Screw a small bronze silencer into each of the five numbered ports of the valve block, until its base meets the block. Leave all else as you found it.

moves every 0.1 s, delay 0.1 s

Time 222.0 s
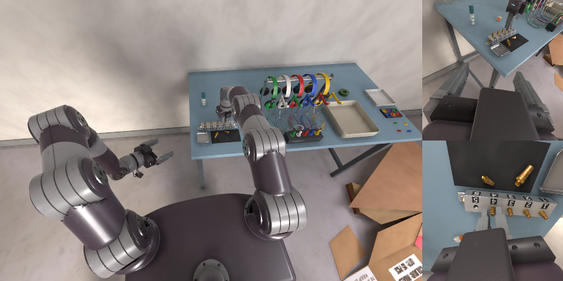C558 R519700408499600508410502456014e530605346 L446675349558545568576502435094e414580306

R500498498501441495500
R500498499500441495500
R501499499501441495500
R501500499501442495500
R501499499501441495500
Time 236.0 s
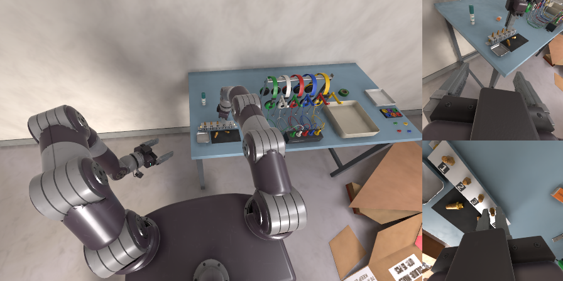C558 R519700408499600507511493599014e530605346 L446675349558545568576502435094e414580306

R500499498501441495500
R501499499501441495500
R501499499501442495500
R501499499501442495500
R500499499501441495500
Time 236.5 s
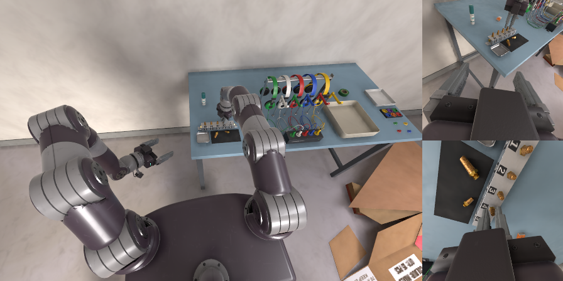C558 R519700408499600508418495558014e529605346 L446675349558545568576502435094e414580306

R500499499501445495500
R500499499501465497500
R501499499500487499500
R501499499500498500500
hold
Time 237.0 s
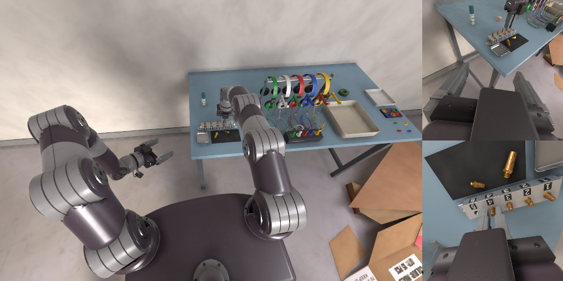C558 R519700408499600508400499498014e529605346 L446675349558545568576502435094e414580306

R500499499500504501486
R500499498500523502500
R501499498500544504500
R500499498500555505500
R500499498499558505500
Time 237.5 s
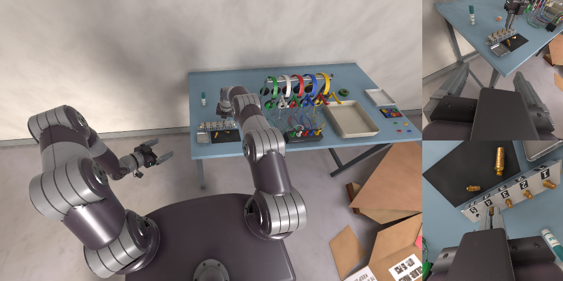C558 R519700408499600508404497529007e529604346 L446675349558545568576502435094e414580305

R500499499499558505500
R500499499499558506500
R500499499500557506500
R500499499500557505500
R500499499500558505500
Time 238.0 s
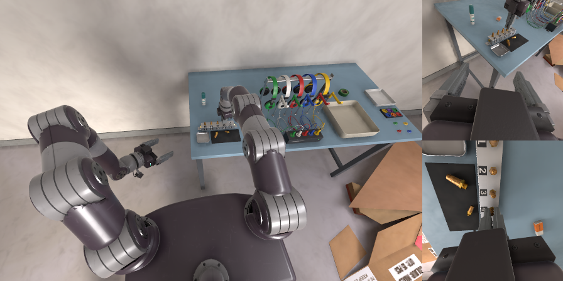C558 R519700408499600508489492599007e529605346 L446675349558545568576502435094e414580306

R500499499500557506500
R500499499500557506500
R500499499499558505500
R500499500499558505500
R500499500500557505500
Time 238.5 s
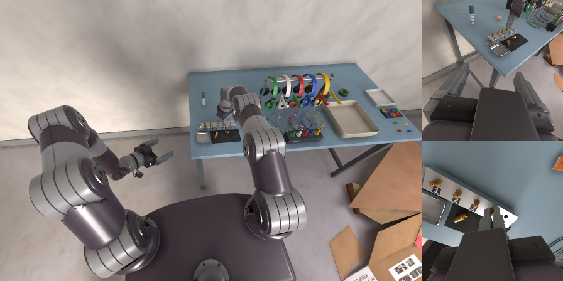C558 R519700408499600508574495567007e529605346 L446675349558545568576502435094e414580306

R500499500500557505500
R500499500500557505500
R500499500500558506500
R501499500500551505516
R501499499501517503500
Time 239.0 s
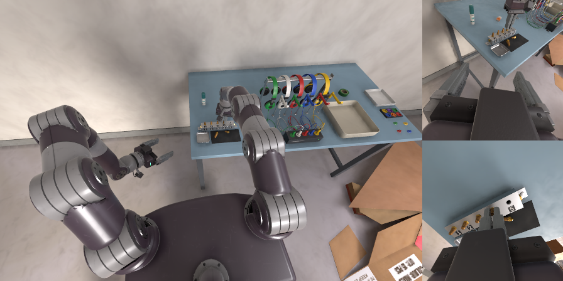C558 R519700408499600507592504461007e529605346 L446675349558545568576502435094e414580306

R500500499501480500500
R500500499501461498500
R500501500501456498500
R500501500501456498500
R499502500501456498500
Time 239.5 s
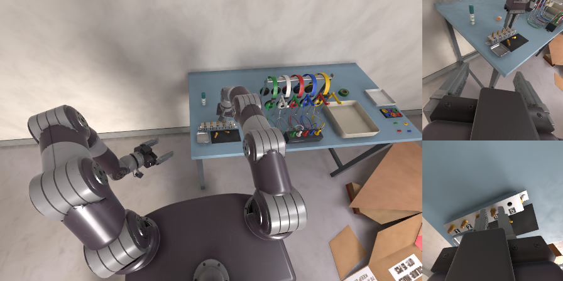C558 R519701408496600508600503503023e530606346 L446675349558545568576502435094e414580306

R499502501502456498500
R499503501502459498500
R500501501501474498500
R500500500
hold
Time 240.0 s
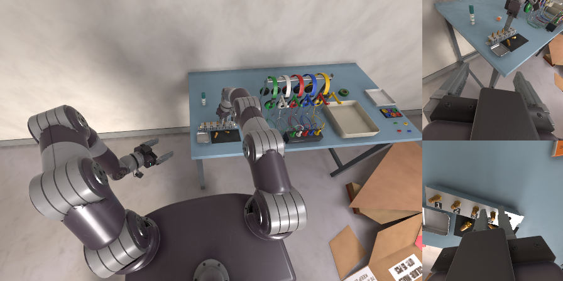C558 R518702409495600507580500560023e530608346 L446675349558545568576502435094e414580306

R500499498500500500500
hold
hold
R501501499500506500497
R501502498500512500500
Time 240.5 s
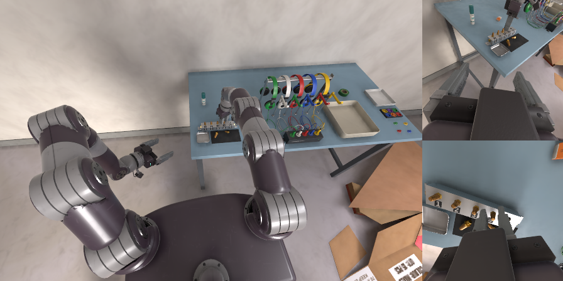C558 R518702409495600507580500561023e530608346 L446675349558545568576502435094e414580306

R501503498501515501500
R501502498501514501500
R501501499500509500500
hold
R500499499
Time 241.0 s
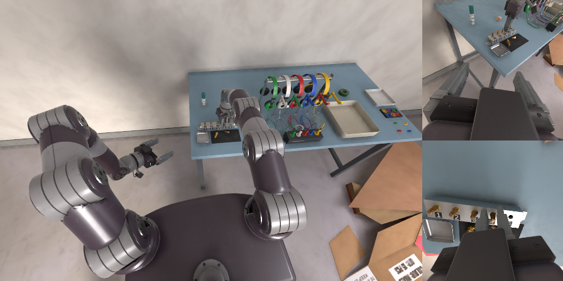C558 R518704409496600508591500543020e530609346 L446675349558545568576502435094e414580306

R500499498500500500480
hold
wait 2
R500499499500501500500
R501499499500506500500
R501499499500511500500
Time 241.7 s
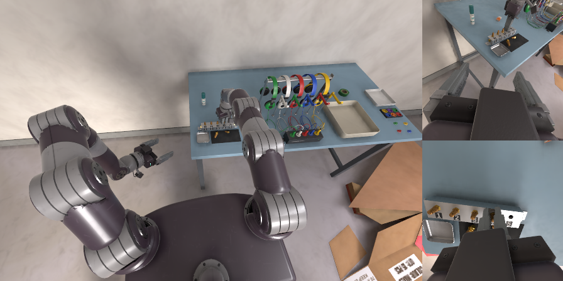C558 R518704409497600508591500541011e530609346 L446675349558545568576502435094e414580305

R501499499500514500500
R500499499500498500500
hold
hold
hold
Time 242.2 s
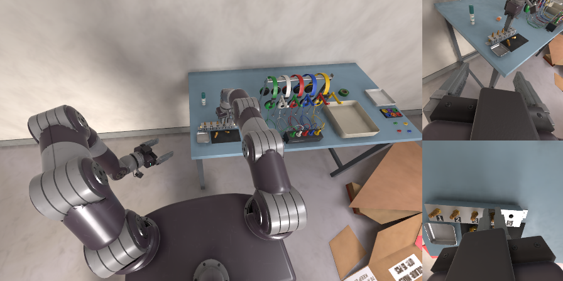C558 R518704409497600508593500538011e530609346 L446675349558545568576502435094e414580305

hold
R501499499500501500511
hold
R501498498
R500492498
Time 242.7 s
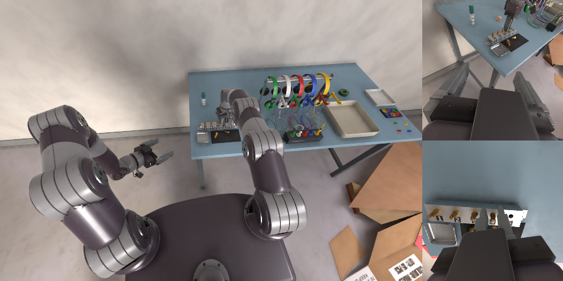C558 R518704409497600508593500537022e530609346 L446675349558545568576502435094e414580306

R501484498500498500500
R505480492500488499500
R510482483498476498500
R514489477497466497500
R516498474497461496500
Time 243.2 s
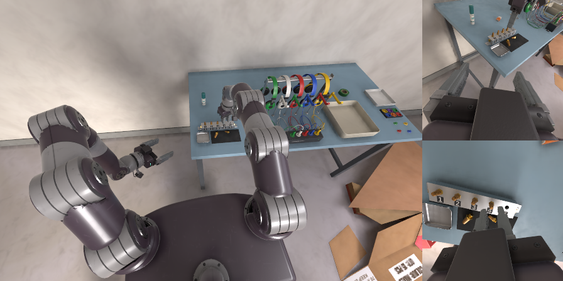C558 R522697404497600505578499563022e532597345 L446675349558545568576502435094e414580306

R517507474497460496500
R516513476497463497500
R511516483497475498500
R506515491498487499500
R502510495499495500500
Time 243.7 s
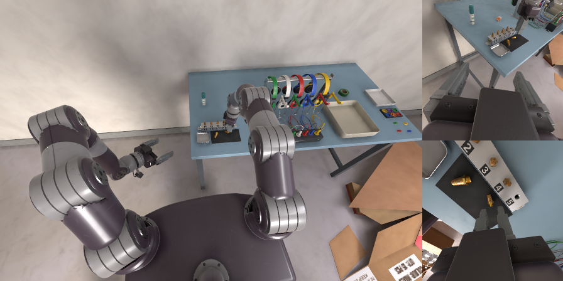C558 R528702394500600500536500593022e534595344 L446675349558545568576502435094e414580306

hold
hold
hold
R501505499500499500500
R501511500500497500500
R501514500
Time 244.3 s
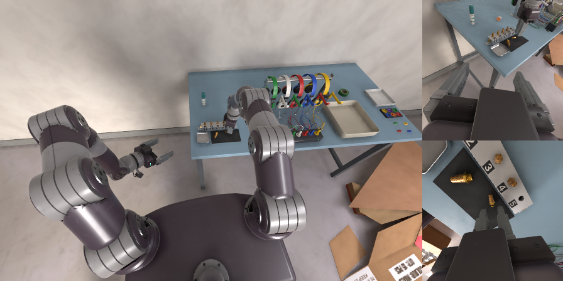C558 R528706393500600500532500595022e534599344 L446675349558545568576502435094e414580306

R500511500
R500508499
R500505499
R500503500
hold
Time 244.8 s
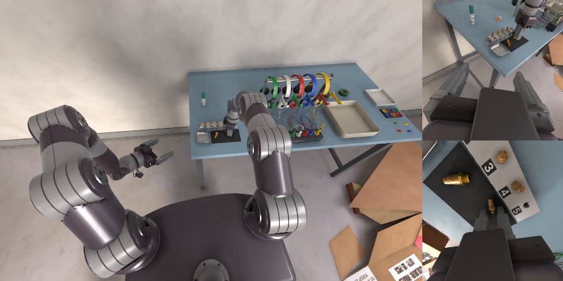C558 R528711394500600500531500595022e534603345 L446675349558545568576502435094e414580306

hold
R501498499501500500485
hold
hold
hold
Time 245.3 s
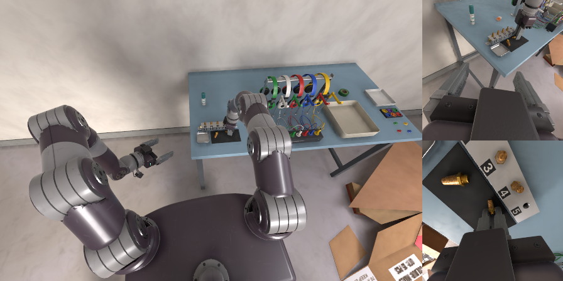C558 R528711394500600500531500595012e534603345 L446675349558545568576502435094e414580306

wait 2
R501496499500490499500
R501493499500479499500
R501493499500469500500
R501495500500463500500
R500498500500460500500
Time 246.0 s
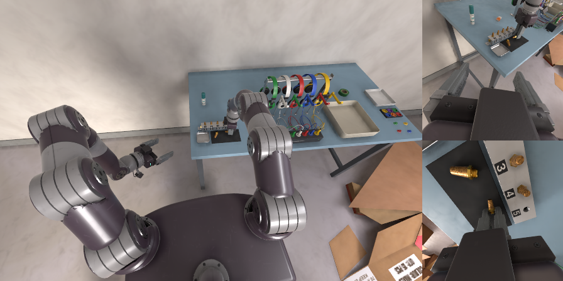C558 R529709394500600500497500600012e534601345 L446675349558545568576502435094e414580306

R499499500500459499500
R499500499500459499500
R498501499500460500500
R498503499500466500500
R498505499501475500500
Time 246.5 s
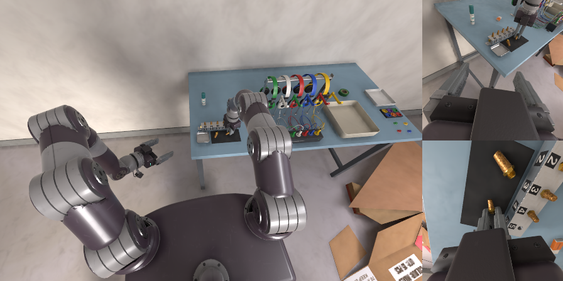C558 R528709394500600500436500577012e534602345 L446675349558545568576502435094e414580306

R499503499501486500500
hold
hold
R500499498500500500511
hold
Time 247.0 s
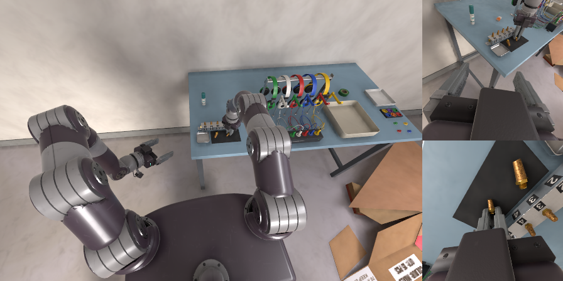C558 R528711394500600501420500560018e533603345 L446675349558545568576502435094e414580306

hold
R500498499503500497500
R500497499507500494500
R500496498512500491500
R499495497515501488500
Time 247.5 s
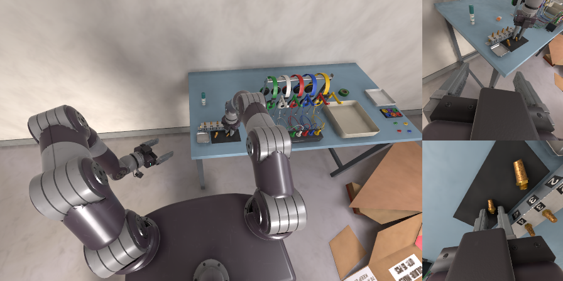C558 R527710394506600507420500559023e530599343 L446675349558545568576502435094e414580305

R498495496517500488500
R497495497517500488500
R497495496517500487500
R498495497518501486500
R499495497519500485500
